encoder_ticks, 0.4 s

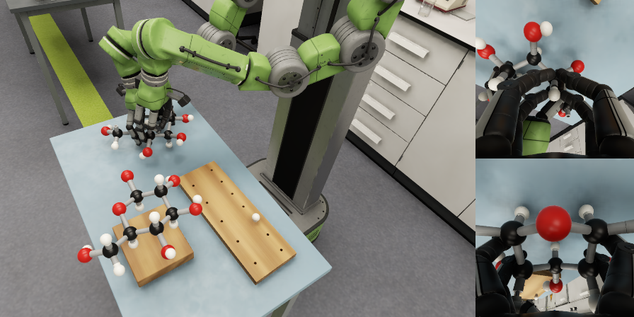R joints -2 18 -3 96 88 -157 -124, 478 -108 42, -12 31 -94, -93 -36 0, 92, tips 16 -58 146, 18 50 145, -18 51 145, -18 -51 145. L joints -29 5 49 60 134 135 10, 504 -58 115, 6 -12 -99, 87 49 -1, 0, tips 18 8 145, 18 -7 143, -18 -16 147, -18 15 146. Torso joints 734. Base. Camera 781 573 716, -47 -50 -73, -78 62 8
2028,2250,2015,3138,3046,265,637,92,16,-58,146,18,50,145,-18,51,145,-18,-51,145,1720,2101,2600,2726,3577,3585,2159,0,18,8,145,18,-7,143,-18,-16,147,-18,15,146,734,0,0,2048

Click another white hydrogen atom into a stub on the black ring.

2030,2250,2014,3138,3044,269,632,77,18,-23,145,19,2,137,-19,3,137,-17,-3,138,1720,2101,2593,2728,3583,3577,2164,0,18,8,145,18,-7,143,-18,-6,143,-18,6,143,734,0,0,2048
